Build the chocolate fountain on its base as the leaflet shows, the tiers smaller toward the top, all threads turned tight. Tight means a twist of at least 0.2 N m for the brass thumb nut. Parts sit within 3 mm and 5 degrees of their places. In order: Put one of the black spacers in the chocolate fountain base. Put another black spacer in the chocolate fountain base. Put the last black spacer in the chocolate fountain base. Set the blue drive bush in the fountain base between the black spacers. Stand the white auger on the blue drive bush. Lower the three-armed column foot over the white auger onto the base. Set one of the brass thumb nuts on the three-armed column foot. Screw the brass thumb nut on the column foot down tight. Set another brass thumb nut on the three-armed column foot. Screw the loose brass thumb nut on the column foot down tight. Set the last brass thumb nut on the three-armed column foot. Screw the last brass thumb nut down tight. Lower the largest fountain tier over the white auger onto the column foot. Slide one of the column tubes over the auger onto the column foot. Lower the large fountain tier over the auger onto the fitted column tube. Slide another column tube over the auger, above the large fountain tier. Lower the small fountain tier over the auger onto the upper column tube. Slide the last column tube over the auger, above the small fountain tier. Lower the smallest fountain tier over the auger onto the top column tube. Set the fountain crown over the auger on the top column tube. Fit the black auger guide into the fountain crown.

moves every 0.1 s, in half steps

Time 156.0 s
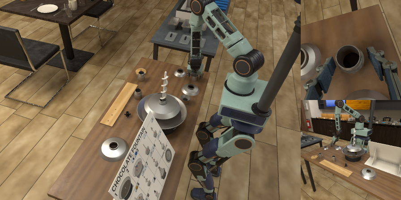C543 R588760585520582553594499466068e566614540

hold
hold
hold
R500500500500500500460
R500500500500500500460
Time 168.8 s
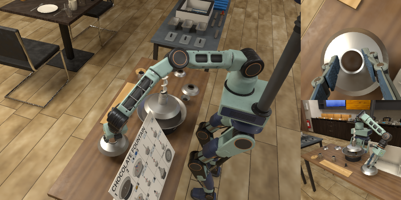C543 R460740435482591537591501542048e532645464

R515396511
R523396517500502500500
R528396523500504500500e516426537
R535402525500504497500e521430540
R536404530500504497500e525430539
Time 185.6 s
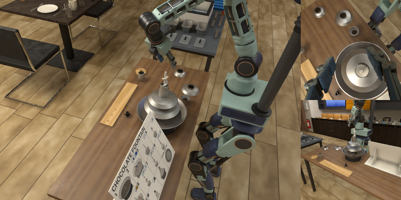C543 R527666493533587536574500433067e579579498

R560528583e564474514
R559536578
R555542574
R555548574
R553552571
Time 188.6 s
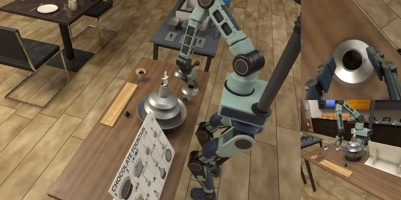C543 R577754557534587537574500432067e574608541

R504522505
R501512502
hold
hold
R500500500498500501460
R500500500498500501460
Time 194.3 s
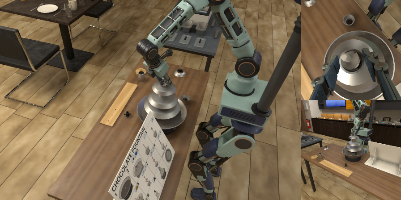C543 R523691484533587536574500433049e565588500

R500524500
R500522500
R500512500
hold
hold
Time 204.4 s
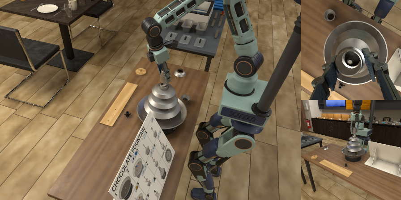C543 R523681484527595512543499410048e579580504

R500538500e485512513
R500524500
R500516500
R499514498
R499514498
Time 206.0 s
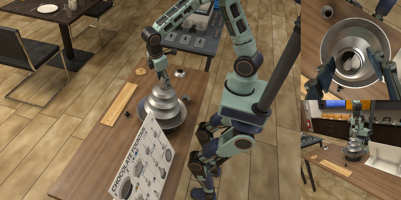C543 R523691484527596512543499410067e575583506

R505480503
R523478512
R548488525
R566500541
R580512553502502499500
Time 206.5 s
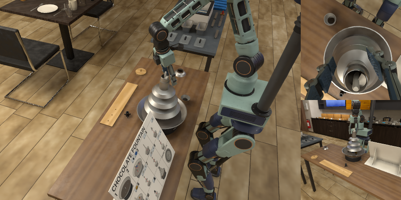C543 R532688489527596512543499410067e586577504

R583522563
R581526570502500496500e555480490
R575528575e543488495
R566532578502500496500
R562534581
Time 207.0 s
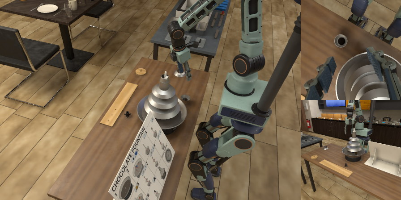C543 R554696509529595513543499410067e600572501

R556536584503500497500
R551540588503500497500
R544542591503500497500
R535542594503500497500
R528544594503500497500e493526569
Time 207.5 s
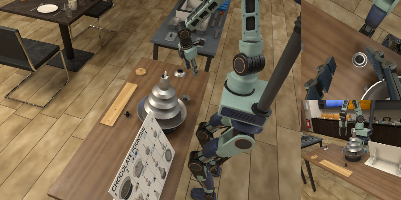C543 R567707533531594514542499409067e602575510

R521544595503500497500
R516546599503500497500
R509548600503500497500
R502548601
R495548599504500499500
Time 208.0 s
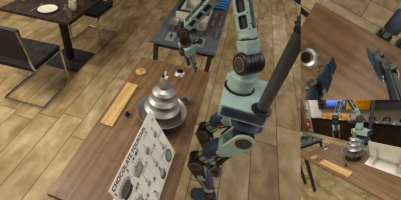C543 R572718557534593514542499409067e599585530

R489548598506500498500
R482550599e479562565
R478552598503498497500e481568564
R474552593e476570555
R469554593504500499500e472574550
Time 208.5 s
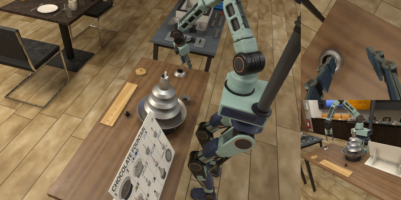C543 R569733586536592515542499409067e593603548

R468552583
R472550566
R478542548503498500500
R485534529
R492522515
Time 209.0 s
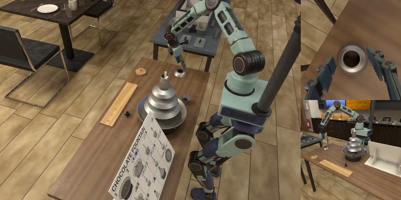C543 R563746602537591516542499409067e588619556

R497510505
hold
hold
hold
R500516500
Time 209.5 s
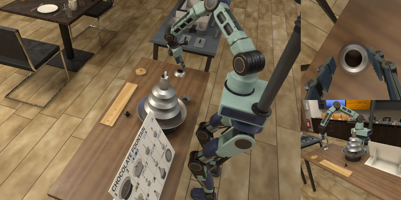C543 R563747603537591517542500409067e587620557

R503532500
R506536500
R504532502
R504528502
R503522503
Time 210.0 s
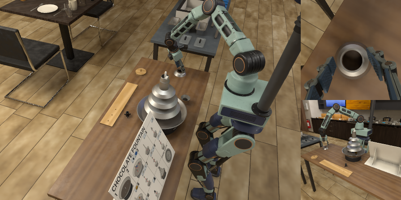C543 R564756603537591517542500409067e585625558

R503512500
hold
R500500500
hold
R500500500500500500460
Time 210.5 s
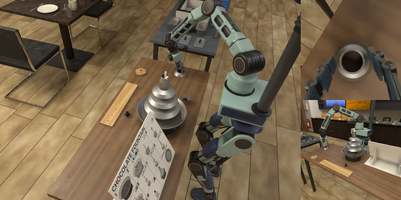C543 R564758603537591517542500409066e585627559

R500500500500500500460
R500500500500500500460
R500500500500500500460
R500502500500500500490
R500502500500500500490
R500498500500500500490
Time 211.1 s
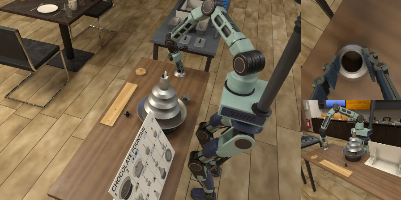C543 R564757603537591517542500409048e585626559

R500482500e507490499
R499462496e513474494
R494442481e510456484
R488428468e508442475
R484418453e507434465
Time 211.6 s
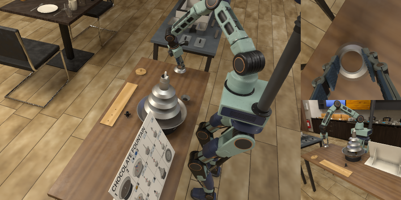C543 R563746599536592517543500410048e588617555

R483414443e507432459
R481414437e508434457
R479414436e506438455
R477418433e507444452
R476420431e505448451
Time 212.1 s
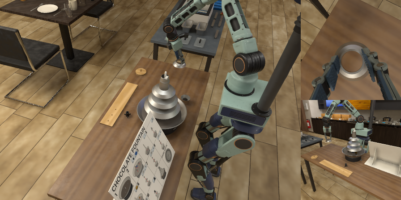C543 R556720580536592518543501410048e590598542

R477422430e507450449
R476422429e508454448
R476424426e508458448
R475424424e507462449
R473426423
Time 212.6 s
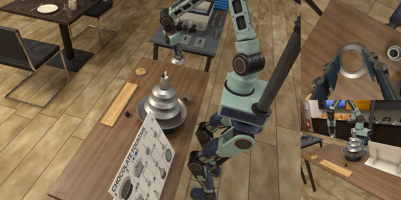C543 R550699560536592518543501410048e593585527

R473430423
R475432421
R474432420
R471434417
R471438414500500500500
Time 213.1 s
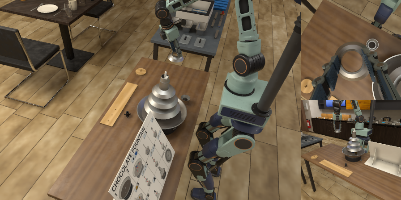C543 R543682540536592517543501409048e594578513

R471440414
R471442414e495492475
R470446413
R469450411
R469456405
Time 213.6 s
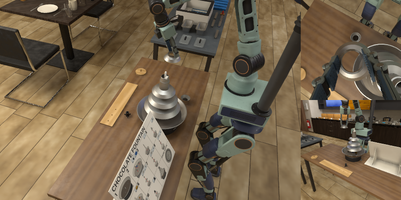C543 R533665513536592518543501410048e593575504

R469460405
R468468404
R468476404
R471492417
R477506433
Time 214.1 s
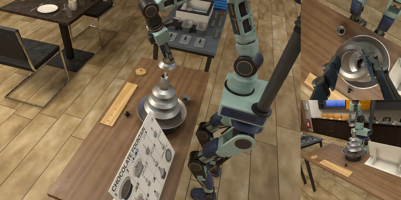C543 R525659490536591518543501410048e583577500

R485518458e470516502
R493522480
R498514494
R500504497
hold
hold
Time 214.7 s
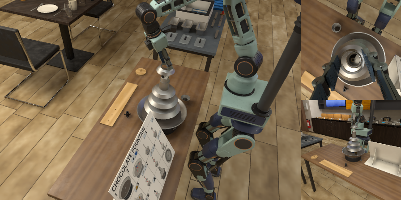C543 R523662484536592517543500409048e579580500

R501516502
R501532502
R501542502
R501546502
R500542500
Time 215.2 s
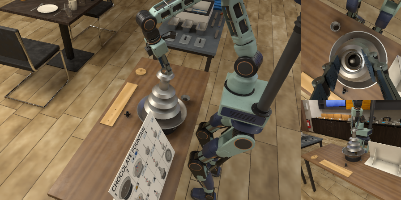C543 R524670484536591517543500410048e577581501

R500532500
R500522500
R500516500
R500518500
R500522500
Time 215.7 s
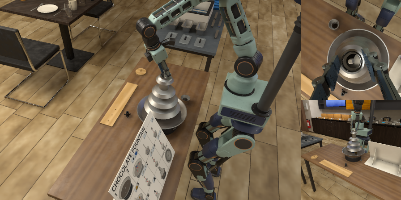C543 R524678484536592517543500410048e574583502

R500522500
R500522500
R500514500
hold
hold
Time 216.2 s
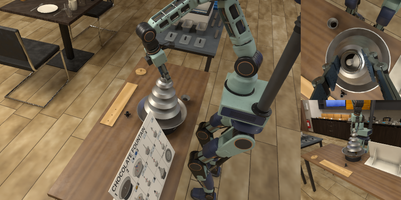C543 R524682484536592517543500410048e573584503

R500500500
hold
hold
hold
R500500500500500500528
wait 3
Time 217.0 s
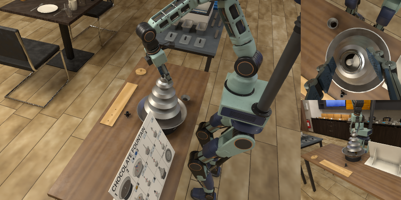C543 R524682484536592517543500410067e573584503

hold
hold
R501494502
R505478506
R516468518
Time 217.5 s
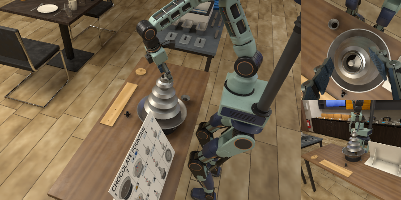C543 R524679485536592517543500410076e574583502

R536472543
R553490565498500501500
R562514576500500503500
R565536576498500504500
R563552570
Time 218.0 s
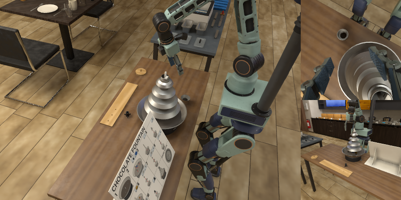C543 R538681501534593516543500410076e591575501

R559564566500500503500
R551576559498500504500
R547584552498500504500e502508533
R542590546498500504500
R537594540
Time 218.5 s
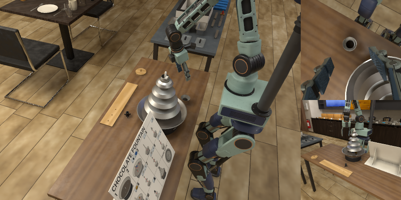C543 R554705518531594514542500409076e594576508

R533598532498500504500
R528602526500500506500
R524602522500500506500
R519598516
R515588511500500503500e450550543
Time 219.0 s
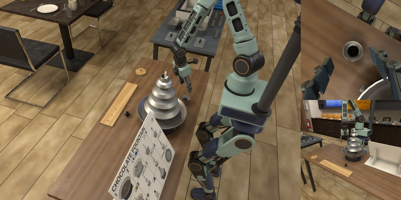C543 R560733524528595513542500409076e582587522

R511574507
R507552505
R503532503
R501514502
hold
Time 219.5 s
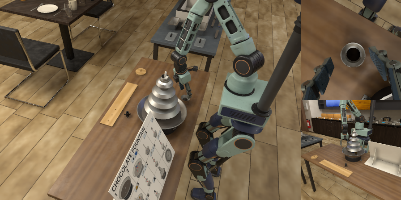C543 R562743525527595513542500409076e573595527

hold
hold
R502520499498500501500
R503540497
R503544500
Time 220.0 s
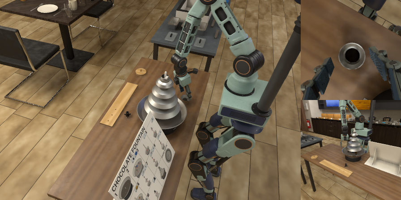C543 R562749525527596512542500409076e570598528

R503538500
R504532502
R501526502
R501516502
hold
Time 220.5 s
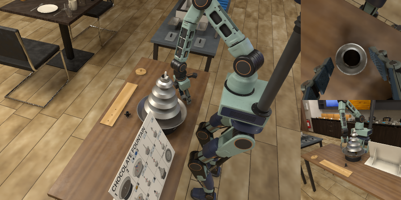C543 R563756525527596512542500409076e564604529

hold
hold
R500500500500498500476
hold
hold
hold
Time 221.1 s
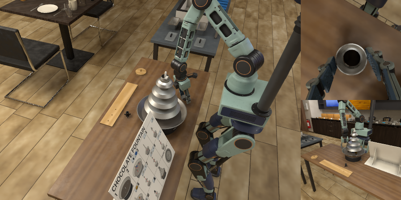C543 R563756525527596513543500410057e564604528

hold
hold
R500496500500500500494
R500478500
R500456500
R497430497e556448492
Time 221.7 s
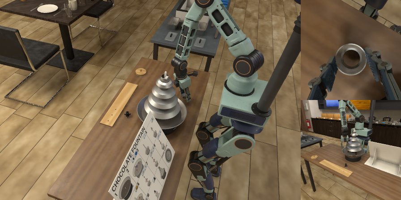C543 R563753525527596513543500410057e568600528

R495410494e571434484
R491398489e575430470
R488396486e573434459
R484396482e569440452
R482398479
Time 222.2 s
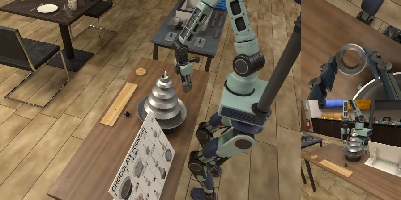C543 R561727523526596513543500410057e588582518

R476398475
R474398472
R471398469
R468402469
R464404465
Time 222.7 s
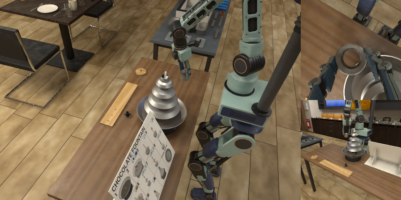C543 R554699516526596513543500410057e601572500

R462406462
R458408457
R455412454
R450418451
R446422446
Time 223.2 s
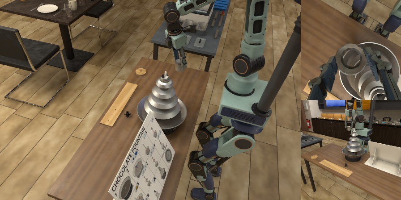C543 R542671503526596513543500410057e604570492

R441434440e467510526
R437446435e452516536
R442466442e444520532
R450486448498500501500
R463500463
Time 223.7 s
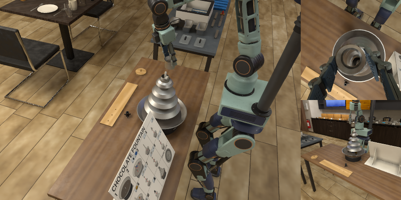C543 R526659487527596513543500410057e591574498

R476508475
R488506489
hold
hold
R502514499
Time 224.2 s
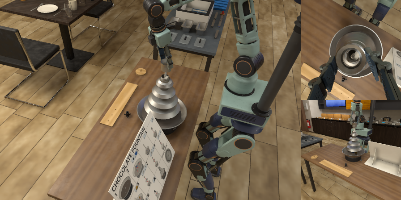C543 R523660484526596512543500410057e587576499

R499530498
R499536498
R500536500
R500530500
R500520500
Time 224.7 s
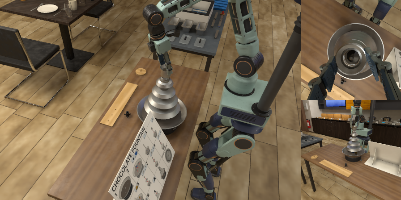C543 R523669484526596512543500410057e585577501

R500514500
R500512500
R500516500
R500516500
R500510500
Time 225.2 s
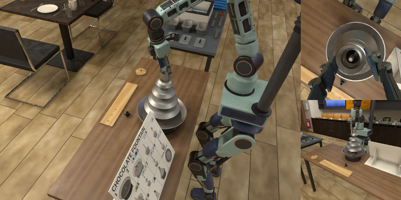C543 R523673484526596512543500410057e583578501

hold
hold
R500502500500500500513
hold
hold
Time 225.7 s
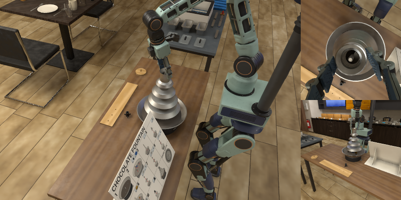C543 R523674484526596512543500410069e583578502

hold
R492494497
R477486488
R457482484
R439480484500502500500
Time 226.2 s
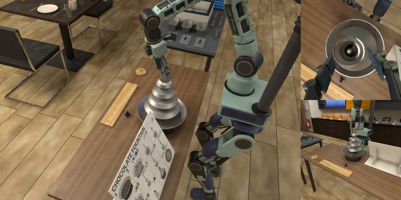C543 R519672482526596512543500410070e579580502

R423494492498510501500e437540512
R413516509497520505500e433550517
R410540521497528508500
R416558527498532510500
R424572528498534513500
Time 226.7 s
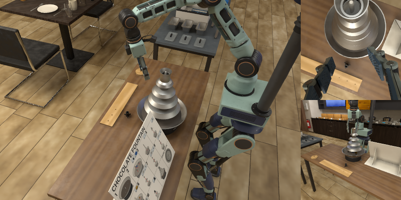C543 R495677485524597505524499403070e561593505

R434582527499536514500
R446588526499536514500
R453594522500536513500
R459598519500536513500e477536519
R465602517502536514500e479536518
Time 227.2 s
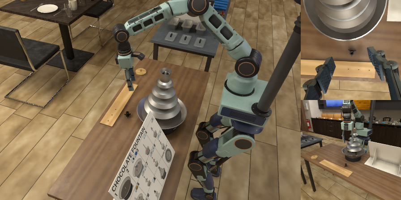C543 R481702491514599499491500400070e552605509

R472602516502536514500
R478604511503536513500
R484604509502536512500
R488604508503534510500
R492598506503530510500
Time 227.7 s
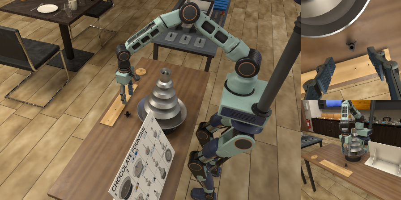C543 R475731495504600498458500409070e545615510

R494582502502520509500
R498566501502512506500e484530500
R498548501
R500528500
R500510500
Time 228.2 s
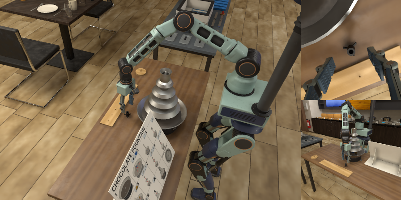C543 R474747495500600500449500414070e541623509

hold
hold
hold
R500516500500500500463
R500532500
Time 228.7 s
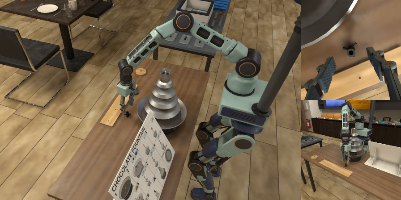C543 R474750495500600500449500414062e541623509

R500536500
R499532498
R500530500
R500524500
R500512500
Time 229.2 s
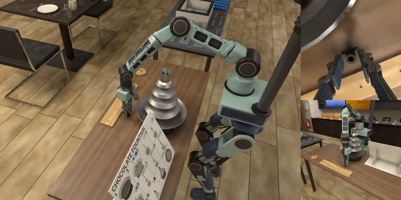C543 R474758495500600500449500414033e538629508

hold
hold
hold
R500500500500500500481
hold
hold
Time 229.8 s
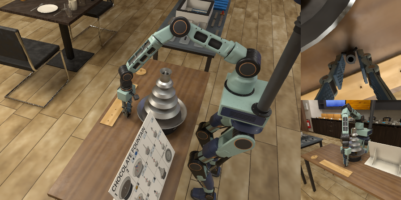C543 R474758495500600500449500414028e538629508

hold
hold
hold
R500488500500500500493
R500470500500500500504
R506442500
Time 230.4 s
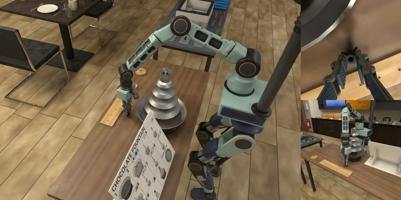C543 R474756495500600500449500414019e539627508

R513418500500496500500
R519402497500492500500
R522396495500486497500e542432509
R525396495500484497500e544436512
R526396494499482498500
